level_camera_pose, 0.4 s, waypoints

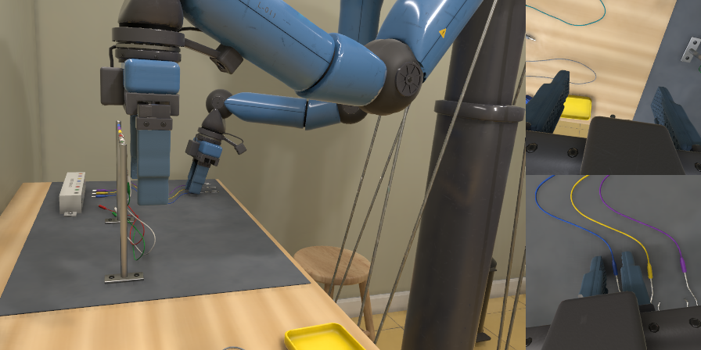R -159 301 1099, -26 96 -13, -45 0 89, 20. L -115 120 459, 0 100 0, -33 0 94, 94. Base. Camera 319, 1 23 97, 100 -6 0
R460575525474596487455500589020 L471530365500600500467500594094 B500500500

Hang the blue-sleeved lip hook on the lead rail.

R460576525474596487455500589020
